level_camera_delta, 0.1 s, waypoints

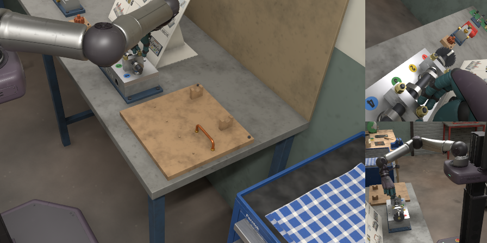R -118 854 1246, 1 100 0, -72 1 69, 21, tips 14 29 124, 24 64 126, 7 65 125, -10 40 66, -21 39 59. Base. Camera 971, 2 69 73, 100 -3 0

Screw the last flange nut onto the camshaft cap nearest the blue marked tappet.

R498499500501471502501t500501500r500501499l501500499 B500500499
